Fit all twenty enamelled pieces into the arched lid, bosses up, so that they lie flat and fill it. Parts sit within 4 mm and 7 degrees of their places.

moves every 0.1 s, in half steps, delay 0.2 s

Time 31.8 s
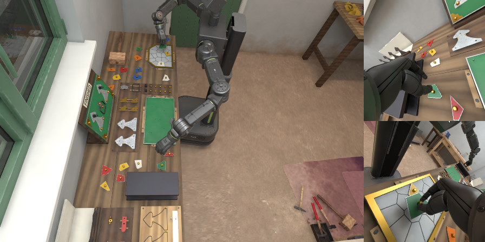C554 R495793653500600499539499408001t513529605i514548606m506537554r492535549l482535544e537733721 L504788404500600501580500560010t512476605i513445605m505463562r492466555l482467550e572730470

R517498590502508499500 L507550473500482500500
R511498549t502509497r500501499 L504536484500488500500
R506500525 L504528491
L502520496
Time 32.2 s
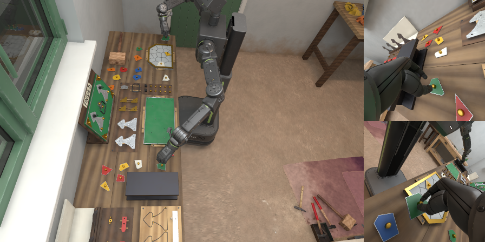C554 R498793669500600499534500406001t513529605i514548606m506537554r492535549l482535544e550733725 L505797399500600501573500569010t512476605i513445605m505463562r492466555l482467550e566732469

L503516498
hold
hold
hold
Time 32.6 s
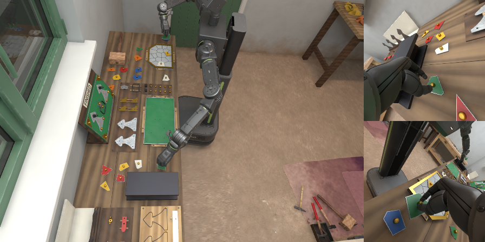C554 R498793671500600500534500406001t513529605i514548606m506537554r492536548l482535544e551733725 L505801398500600501571500570010t512476605i513445605m505463562r492466555l482467550e565733469

hold
L502508499
L503516498
L503526498
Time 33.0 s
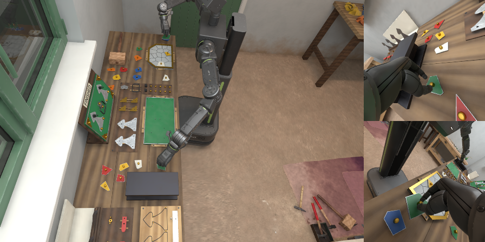C554 R498793671500600500534500406001t513529605i514548606m506537554r492536548l482535544e551733725 L505802398500600501571500570010t512476605i513445605m505463562r492466555l482467550e565733469

L504530500
L503526501
L503518501
L501510502
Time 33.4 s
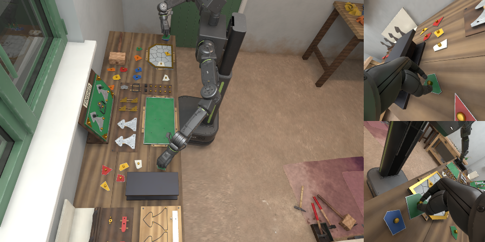C554 R498793671500600500534500406001t513529605i514548606m506537554r492536548l482535544e551733725 L505806398500600501571500570010t512476605i513445605m505463562r492466555l482467550e562734469

hold
hold
hold
L503498501
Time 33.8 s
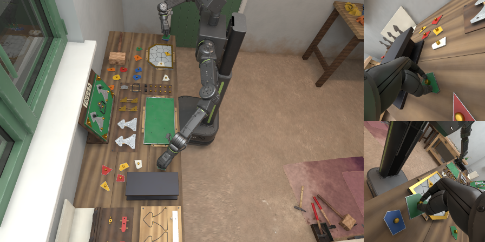C554 R498793671500600500534500406001t513529605i514548606m506537554r492536548l482535544e551733725 L505807398500600501571500570010t512476605i513445605m505463562r492466555l482467550e562735469

hold
Lt500497500i500503500
Lt500495500i500505500
Lt500495500i500505500
Lt500495500i501506500
Lt500495500i501506500
Lt500499500i500503500
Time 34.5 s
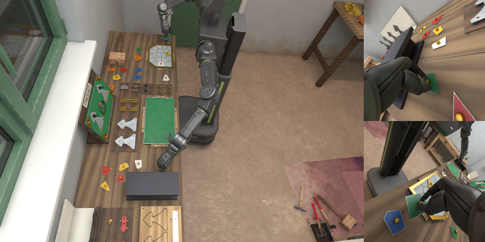C554 R498793671500600500534500406001t513529605i514548606m506537554r492536548l482535544e551733725 L505807398500600500571500570002t513472605i513450606m505463562r492466555l482467550e562735469

Lt501495498i501506498m500500499r500500499
Lt501492497i501508496m500500497r500500497l500500498
L501496502i501507497l501500498
L501478502t500490497i501509497m500500497
L500456507500502500500m500500497r500500498l501499498
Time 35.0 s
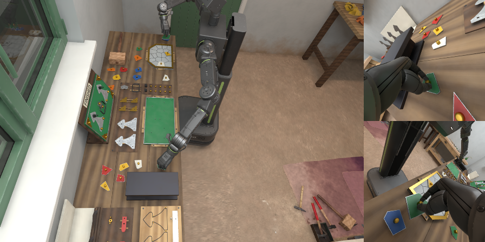C554 R498793671500600500534500406001t513529605i514548606m506537554r492536548l482535544e551733725 L505807398500600500571500570001t513471604i513452605m505463561r492466554l482467549e562735469

L499430529500508500500t501491498r500500498l500500498
L494414560500518500500
L490420602498532501500m500500497r499500498l500500498
L484440643498546501500
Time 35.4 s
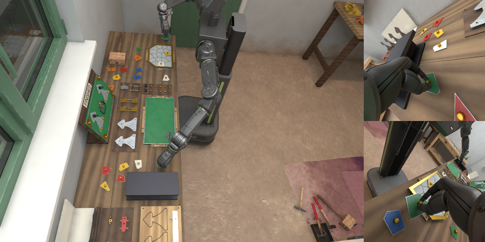C554 R498793671500600500534500406001t513529605i514548606m506537554r492536548l482535544e551733725 L505800401500600501574499568001t512471605i513452606m505463557r492466551l482467546e568732469

L480464676498556501500
L478482694500564500500m500500498r500499499l500499499
L478492703503566501500e566484523
L478496706503566501500e552492520
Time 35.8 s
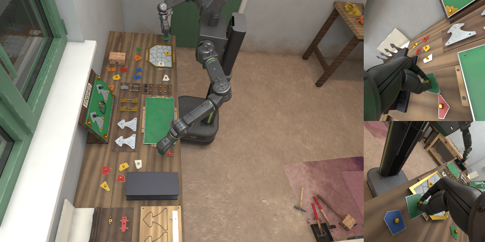C554 R498793671500600500534500406001t513529605i514548606m506537554r492536548l482535544e550733725 L502792420500600499586500550001t513471605i513452606m505463555r491466550l482467545e582725472

R503498501 L479498707503566501500e537500515
L479498707503566501500r500499499l500499499
L479500707504568500500
L479500707504568500500
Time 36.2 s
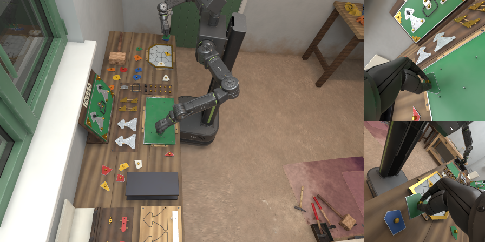C554 R498793671500600500534500406001t513529605i514548606m506537554r492536548l482535544e551733725 L498792451500600498598500518001t513471605i513452606m505463554r492465549l482466544e589724475

L477500708504568500500e472504489
Rt503509498 L477500708504568500500e456508482
L479500707503566501500e437514477
L478500706503566501500e413518473
